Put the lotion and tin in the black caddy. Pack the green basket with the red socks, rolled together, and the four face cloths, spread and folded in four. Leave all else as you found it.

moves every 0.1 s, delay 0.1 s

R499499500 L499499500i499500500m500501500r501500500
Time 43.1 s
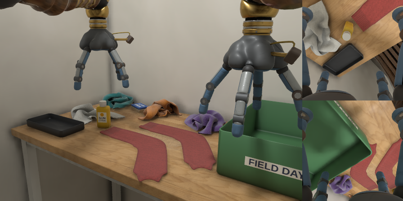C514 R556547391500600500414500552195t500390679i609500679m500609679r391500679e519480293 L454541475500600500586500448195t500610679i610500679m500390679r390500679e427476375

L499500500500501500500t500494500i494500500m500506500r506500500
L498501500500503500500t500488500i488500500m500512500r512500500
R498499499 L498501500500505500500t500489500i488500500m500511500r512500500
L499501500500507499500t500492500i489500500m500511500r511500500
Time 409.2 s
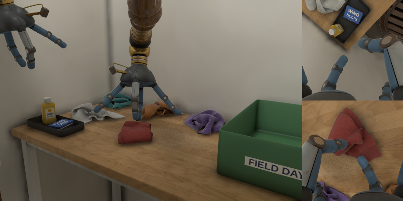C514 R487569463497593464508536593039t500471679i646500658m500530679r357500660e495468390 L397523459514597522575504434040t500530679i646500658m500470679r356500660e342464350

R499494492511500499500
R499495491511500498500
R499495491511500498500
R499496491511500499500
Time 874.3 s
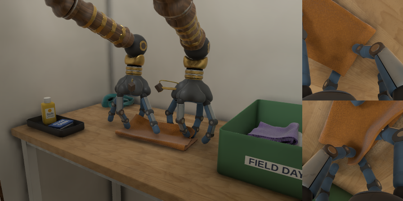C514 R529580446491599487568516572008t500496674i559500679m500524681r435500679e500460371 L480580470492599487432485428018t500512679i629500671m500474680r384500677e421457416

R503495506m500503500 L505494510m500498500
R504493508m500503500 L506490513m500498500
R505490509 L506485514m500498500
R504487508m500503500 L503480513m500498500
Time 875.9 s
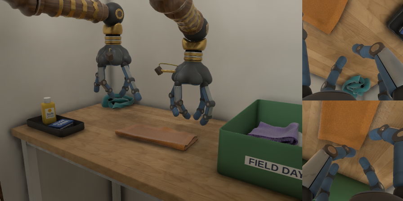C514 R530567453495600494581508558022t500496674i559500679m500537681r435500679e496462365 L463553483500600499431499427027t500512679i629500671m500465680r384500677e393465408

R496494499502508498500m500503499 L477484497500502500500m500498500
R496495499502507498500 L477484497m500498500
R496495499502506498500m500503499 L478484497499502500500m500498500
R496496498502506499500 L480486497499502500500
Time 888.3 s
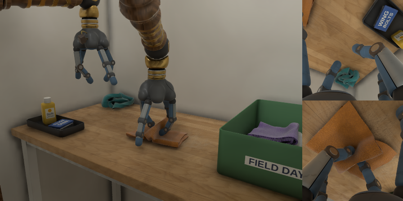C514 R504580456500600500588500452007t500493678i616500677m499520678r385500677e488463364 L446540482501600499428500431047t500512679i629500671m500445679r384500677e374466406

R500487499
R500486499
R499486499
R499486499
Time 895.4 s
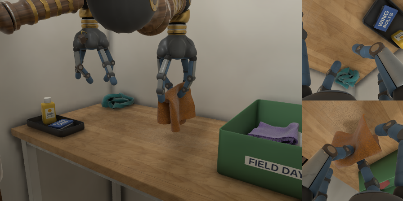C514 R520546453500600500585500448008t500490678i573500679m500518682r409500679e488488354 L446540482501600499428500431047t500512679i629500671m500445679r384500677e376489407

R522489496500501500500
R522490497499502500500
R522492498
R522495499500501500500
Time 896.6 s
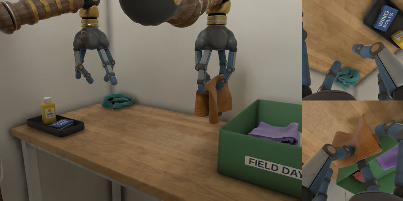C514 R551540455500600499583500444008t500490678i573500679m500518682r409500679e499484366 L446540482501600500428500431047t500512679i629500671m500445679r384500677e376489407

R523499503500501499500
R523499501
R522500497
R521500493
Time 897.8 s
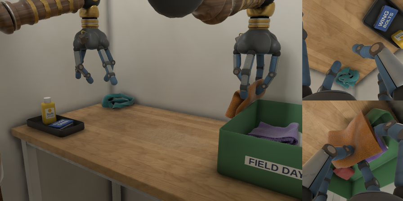C514 R580543447499600501582501443008t500490678i573500679m500518682r409500679e510480370 L446540482501600500428500431047t500512679i629500671m500445679r384500677e375489407

R516512487502500503500
R513513489503500504500
R510513491504500504500
R508511493503500503500
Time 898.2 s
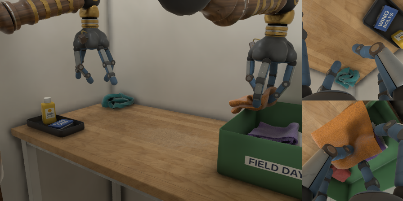C514 R588548442493600504582508443007t500490678i573500679m500517682r409500679e514479370 L446540482501600500428500431047t500512679i629500671m500445679r384500677e375489407

R505508495502500502500
R503504497501500501500m500491496
R500501499
hold
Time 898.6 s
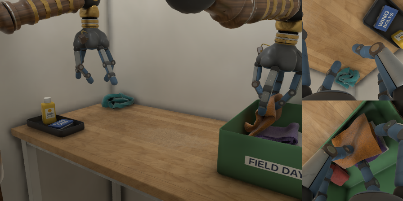C514 R591553440489599507581513443007t500490679i573500679m500517681r409500679e516479370 L446540482501600500428500431047t500512679i629500671m500445679r384500677e375489407

hold
hold
hold
hold
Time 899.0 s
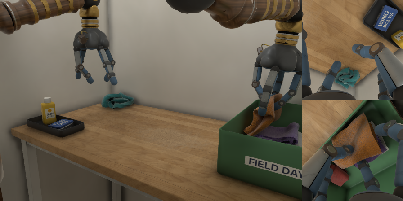C514 R590553440489599508581513443007t500490679i573500679m500517681r409500679e516479370 L446540482501600500428500431047t500512679i629500671m500445679r384500677e375489407

hold
R498499500
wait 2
R501501498501500501500
R503504497502500503500
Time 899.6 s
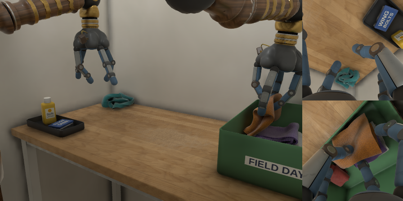C514 R590553440489599508581513443007t500490679i573500679m500517681r409500679e516479370 L446540482501600500428500431047t500512679i629500671m500445679r384500677e375489407

R504506496503500504500
R505508495503500504500
R507509494504500505500
R509510494504500505500
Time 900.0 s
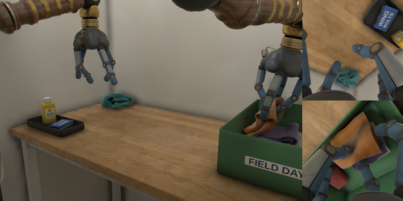C514 R592555439485598511581519444007t500490679i573500679m500517681r409500679e519478370 L446540482501600500428500431047t500512679i629500671m500445679r384500677e375489407

R509511493503500504500
R509510492503500504500m500491496
R509508492503500504500
R510507492502500502500
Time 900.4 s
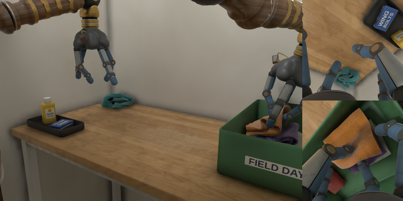C514 R596561436476596516579529446007t500490679i573500679m500516681r409500679e525475371 L446540482501600500428500431047t500512679i629500671m500445679r384500677e375489407

R510506492501500501500
R510505491
R510502492500501499500
R508501493499500498500
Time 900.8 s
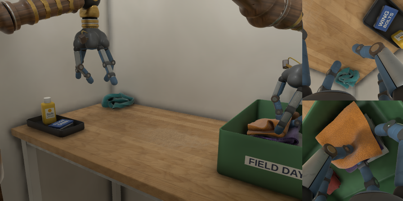C514 R601564433473595518578532446007t500490679i573500679m500516681r409500679e531472372 L446540481501600500428500431047t500512679i629500671m500445679r384500677e375489407

R507499494499500497500
R504499496
R501499497499500499500
hold
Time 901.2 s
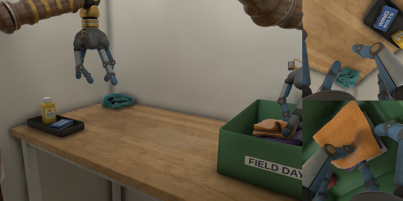C514 R605565431475595517578530446007t500490679i573500679m500516681r409500679e532471371 L446540481501600500428500431047t500512679i629500671m500445679r384500677e375489407

hold
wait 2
Rt500498500m500504500
hold
Rm500504500
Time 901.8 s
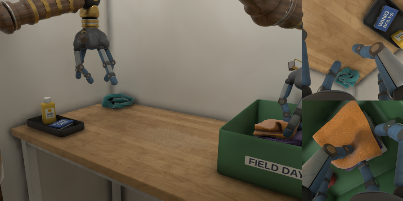C514 R605565430476596517579529446008t500489679i573500679m500517681r409500679e532471371 L446540481501600500428500431047t500512679i629500671m500445679r384500677e375489407

Rm500504500
Rm500504500
Rm500504500
Rm500504500
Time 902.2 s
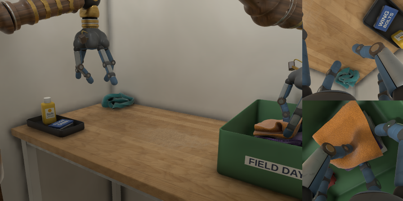C514 R605565430476596517579529446015t500488679i573500679m500522681r409500679e532471371 L446540481501600500428500431047t500512679i629500671m500445679r384500677e375489407

Rm500504500
Rm500504500
Rm500504500
Rm500504500
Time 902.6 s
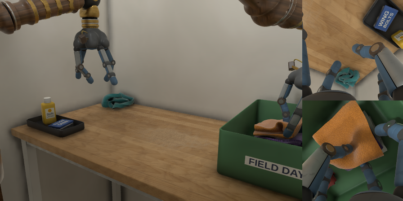C514 R605565430476596517579529446019t500488679i573500679m500526681r409500679e532471371 L446540481501600500428500431047t500512679i629500671m500445679r384500677e375489407

Rm500504500
Rm500504500
Rm500504500
R500498499499500499500m500504500
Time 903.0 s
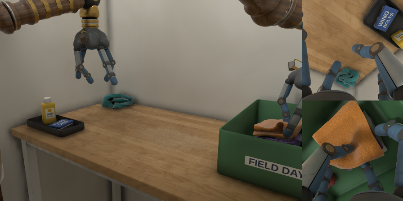C514 R605565430476596517579529446024t500488679i573500679m500531681r409500679e532471371 L446540481501600500428500431047t500512679i629500671m500445679r384500677e375489407

R501497497498500497500m500504499
R502495496498500496500m500504499
R503493494497500495500m500504499
R503491494496500495500m500504499
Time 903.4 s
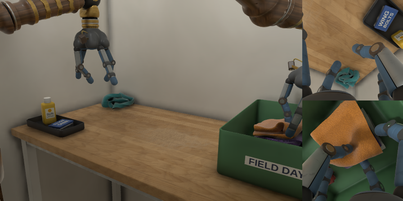C514 R606565429479597515579526445028t500488679i573500679m500535681r409500679e531472371 L446540481501600500428500431047t500512679i629500671m500445679r384500677e375489407

R502488495496500495500m500504499
R501484497497500494500m500504499
R499482498497500495500m500504499
R496482499497500496500m500504500
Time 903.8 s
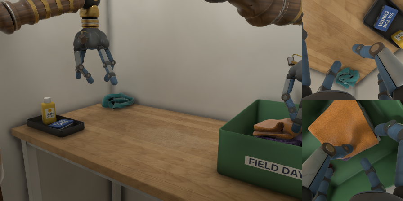C514 R608559427488599509581515444033t500488679i573500679m500540679r409500679e527475369 L446540481501600500428500431047t500512679i629500671m500445679r384500677e375489407

R495483501497500496500
R492484502497500497500
R490485504498500498500
R487487506499500499500
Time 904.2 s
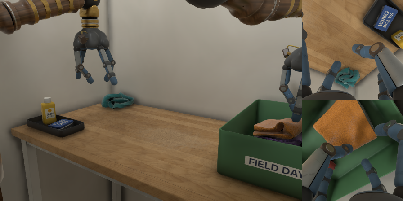C514 R607553427493600505582509443037t500488679i573500679m500544679r409500679e522477368 L446540481501600500428500431047t500512679i629500671m500445679r384500677e375489407

R486487507499500499500
R486486506499500499500
R487487506499500499500
R486488506498500499500
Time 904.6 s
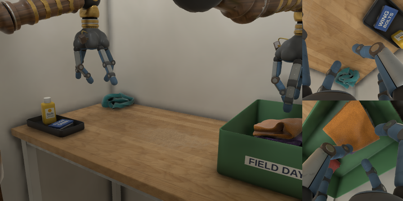C514 R601546430496600504582505443037t500488679i573500679m500544679r409500679e518479368 L446540482501600500428500431047t500512679i629500671m500445679r384500677e375489407

R486487506498500499500
R487487507499500499500
R487487507499500499500
R487488506499500499500
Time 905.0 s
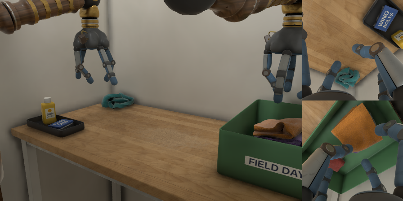C514 R597541432498600501582503443037t500488679i573500679m500544679r409500679e515480368 L446540482501600500428500431047t500512679i629500671m500445679r384500677e376489407

R488489505499500499500
R491491504
R494494502
R496496501500500500500
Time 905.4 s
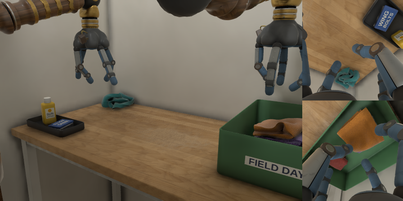C514 R592537435500600500582500443037t500488679i573500679m500544679r409500679e513480368 L446540482501600500428500431047t500512679i629500671m500445679r384500677e376489407

R498498500
hold
hold
L500501504500498500500t500509501i517500486m500503500r470500481
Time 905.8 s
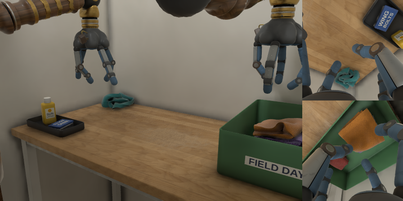C514 R590536436500600500582500443037t500488679i573500679m500544679r409500679e513480368 L446540482501600500428500431047t500512679i629500671m500445679r384500677e375489407

L501503510501495500500t500513500m500508500
L502504515501492500500m500512500
L503506520501490500500i508500493m500512500
L503507524502489500500m500513500
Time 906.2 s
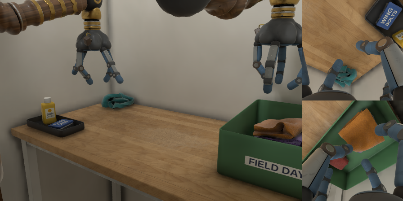C514 R590536436500600500582500443037t500488679i573500679m500544679r409500679e513480368 L447542487501600500434501425050t500524679i641500662m500454679r355500659e380489407

L504507526503488500500m500513500
L505507527503487499500m500513499
L504508528503487499500m500506499
L504508528503487500500t500496499i502500499m500504498r501500501
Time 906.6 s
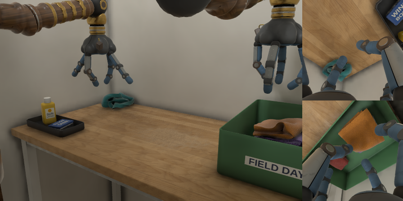C514 R591536436500600500582500443037t500488679i573500679m500544679r409500679e513480368 L449545498501600502448503415037t500525679i643500660m500468679r354500658e391488409

L504507527503487500500t500500501i503500497m500502500r500500499
L504508527503487500500t500501501m500503501e530493509
L504510526503488499500m500503501e529492510
L505511525503489499500t500500499m500501500
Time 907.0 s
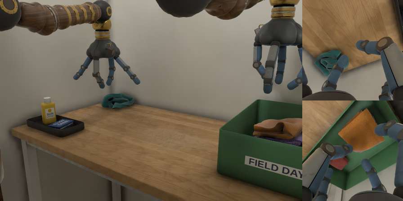C514 R591536436500600500582500443037t500488679i573500679m500544679r409500679e513480368 L452550512500600505468505405032t500524679i646500658m500472679r358500661e404485414

L505512525504489500500t500500499m500503500r497500497
L505514524504489500500m500502500r497500498
L505515524504489499500
L505515523504490499500t500500501r495500496
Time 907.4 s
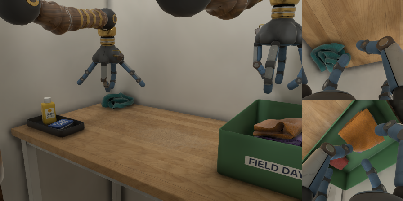C514 R591536436500600500582500443037t500488679i573500679m500544679r409500679e513480368 L454556523499600509485509402030t500525678i646500657m500475679r359500662e414482419

L505516523504490499500r496500496
L505516523504490499500
L505515522504490499500r497500497
L505514521504491499500
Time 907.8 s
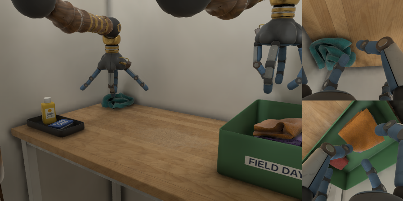C514 R591536436500600500582500443037t500488679i573500679m500544679r409500679e513480367 L457564534499599513501513401030t500524679i646500657m500475679r358500661e422477427

L504513519504492499500
L503509514503494500500
L502506509502496500500
L500502505
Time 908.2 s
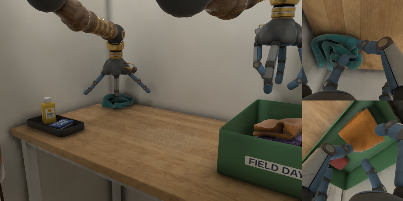C514 R591536436500600500582500443037t500488679i573500679m500544679r409500679e513480367 L459569542497599516512516402029t500524679i646500657m500475679r356500660e426472435

L499500500501499499500
hold
hold
L498500499500501500500
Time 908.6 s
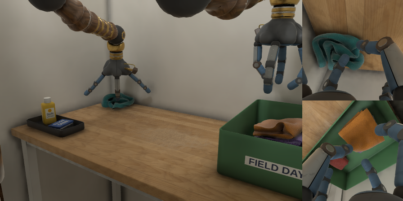C514 R591536436500600500582500443037t500488679i573500679m500544679r409500679e512480367 L459570543498598517513517402029t500524679i646500657m500475679r356500660e427472436

L498502499500502500500
L498503499499503500500
L498503499499503500500
L498504499499504500500
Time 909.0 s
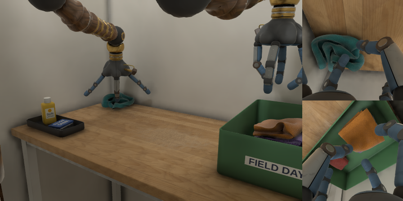C514 R591536436500600500582500443037t500488679i573500679m500544679r409500679e513480367 L459571543498599516510516402029t500524679i646500657m500475679r356500660e426472436

L497505498498505500500
L497504498498504500500
L498505498498504500500
L498505499498505499500
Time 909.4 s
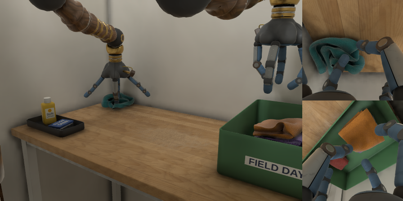C514 R591536436500600500582500443037t500488679i573500679m500544679r409500679e513480367 L459573542499599514504514401029t500524679i646500657m500475679r356500660e426471438

L498504499499505499500
L498504499499504500500
L498504500498504500500
L499503503
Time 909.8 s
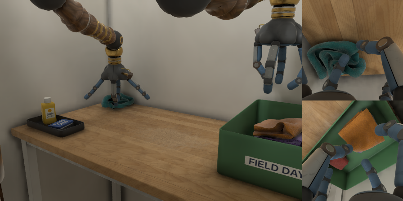C514 R591536436500600500582500443037t500488679i573500679m500544679r409500679e513480367 L458576542500599511496511401029t500524679i646500657m500475679r356500660e426470440

L499504505500501500500
L498504506
L499505505
L500506503
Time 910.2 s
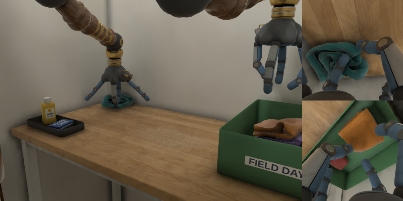C514 R591536436500600500582500443037t500488679i573500679m500544679r409500679e513480367 L458579544500599511494511401029t500524679i646500657m500475679r356500660e426468445

L499507500
L498506499
L498503499
L499502498
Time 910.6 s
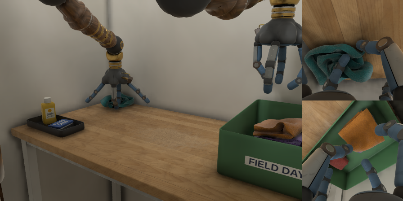C514 R591536436500600500582500443037t500488679i573500679m500544679r409500679e512480367 L458581545500599511495511401028t500524679i646500657m500476678r356500660e426466448

hold
Lm501498501
hold
hold
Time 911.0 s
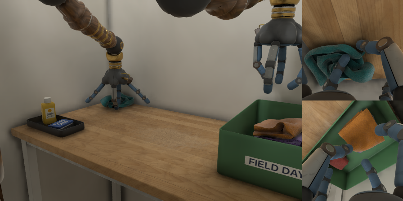C514 R591536436500600500582500443037t500488679i573500679m500544679r409500679e513480367 L458582545500599511495511401028t500524679i646500657m499476678r356500660e426466448

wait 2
Lm502497502
Lt500497499m501499501r498500498
L499500499t500494500m501504501
L499500500
L499501500t500495500m500504500
L499500501t500494500m500505500
Lt500494500m500505500
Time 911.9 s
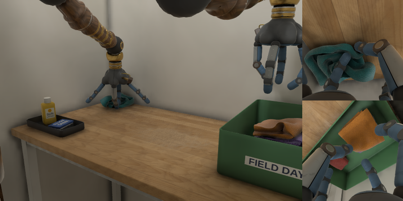C514 R591536436500600500582500443037t500488679i573500679m500544679r409500679e513480367 L458582546500599511495511401018t500518679i646500657m500481679r357500661e426466449

L499500500t500494499m500504500
L499500500t500494499m500505500
L498500500t500494499m500505500
L498500500t500494500m501505500
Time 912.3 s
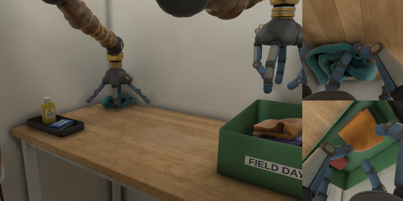C514 R591536436500600500582500443037t500488679i573500679m500544679r409500679e513480367 L459582547500599511495511401007t500512679i646500657m499485679r357500661e426465450

L498500500t500496499m501502499
L498500501t500493496i498500502m501507496r498500498
Lt500490494i493500506m501513493r501500501
Lt500489494i493500506m501514493r506500505
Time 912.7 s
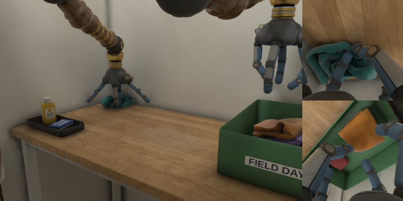C514 R591536436500600500582500443037t500488679i573500679m500544679r409500679e513480367 L459581547500599511494511401005t500511681i646500657m499486680r357500661e426465451

Li492500506r508500506
Li492500506r508500506
Li492500506r506500505
Li492500505r507500504
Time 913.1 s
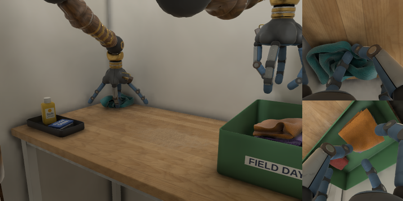C514 R591536436500600500582500443037t500488679i573500679m500544679r409500679e513480367 L458581548500599511495511401003t500511680i636500665m499487679r366500667e426464452

Li492500505r504500503
Li492500505
Li492500505
Li492500504
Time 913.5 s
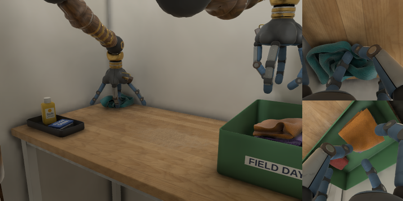C514 R591536436500600500582500443037t500488679i573500679m500544679r409500679e513480367 L458581548500599511495511401003t500511680i628500671m499487679r374500673e426464452

hold
Li496500502
L499499498i496500501
L499496498i497500501
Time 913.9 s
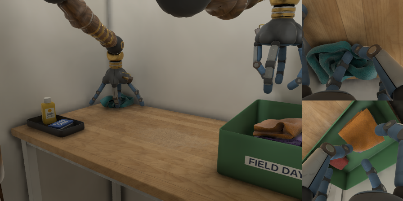C514 R591536436500600500582500443037t500488679i573500679m500544679r409500679e513480367 L459581548500599511495511401003t500511680i618500676m499487679r371500671e426464452

L499493497
L499491496
L499489495
L499487495
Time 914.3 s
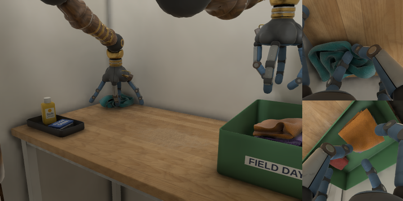C514 R591536436500600500582500443037t500488679i573500679m500544679r409500679e513480367 L459578547500599511495511401003t500511680i616500677m499487679r371500671e426466449

L499487495e505500495
L500488494499501500500
L500488493499502500500
L499488493499502500500
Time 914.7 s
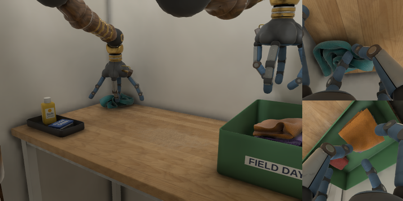C514 R591536436500600500582500443037t500488679i573500679m500544679r409500679e513480367 L459573544500599511493511401003t500511680i616500677m499487679r371500671e427468444

L499488493499502500500
L499489492499502500500
L499490491499502500500
L500489492499502500500
